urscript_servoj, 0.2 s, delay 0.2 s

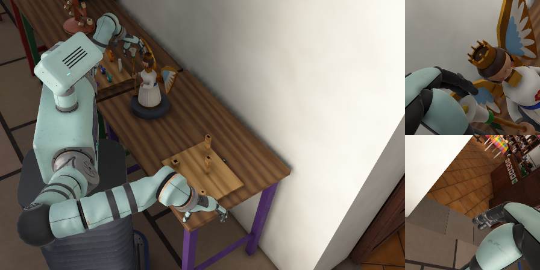R joints 42 128 -27 113 135 -67 36, 373 -422 490, 0 0 -100, 100 0 0, 81, tips 13 -10 103, 18 89 104, 3 90 105. L joints -9 39 67 118 104 -134 33, 217 604 289, 1 8 -100, -97 -25 -3, 56, tips 13 -5 104, 20 -73 106, 6 -73 105. Torso joints 352. Base. Camera 221 -992 1433, 15 67 -73, 99 -15 6
servoj([0.7313, 2.2352, -0.4684, 1.9745, 2.3602, -1.1708, 0.6278]) # right
rq_move(0) # right
set_thumb([0.013, -0.010, 0.103]) # right
set_index([0.018, 0.089, 0.104]) # right
set_middle([0.003, 0.090, 0.105]) # right
servoj([-0.1505, 0.6848, 1.1743, 2.0543, 1.8074, -2.3380, 0.5710]) # left
rq_move(78) # left
set_thumb([0.013, -0.005, 0.104]) # left
set_index([0.020, -0.073, 0.106]) # left
set_middle([0.006, -0.073, 0.105]) # left
set_torso([0.352])
set_base([0.000, 0.000, 0.0000])

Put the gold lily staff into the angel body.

servoj([-0.1724, 0.7211, 1.1762, 2.0540, 1.8391, -2.3335, 0.6020]) # left
rq_move(79) # left
set_middle([0.006, -0.074, 0.105]) # left
set_base([0.000, 0.000, -0.0001])
